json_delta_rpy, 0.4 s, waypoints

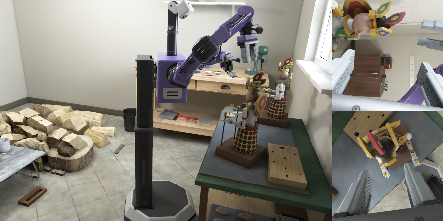R 408 -293 549, 18 -16 -97, -86 -50 -8, 50. L 395 -108 472, 8 -99 -14, -24 -16 96, 94. Base. Camera -114 -1582 750, 8 94 -34, 100 -8 3

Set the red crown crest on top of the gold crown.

{"right": {"position": {"x": -84.7, "y": 48.6, "z": -12.2}, "rotation": {"roll": 10.9, "pitch": 0.6, "yaw": -35.3}}, "left": {"position": {"x": 0.3, "y": -0.7, "z": 0.0}}}
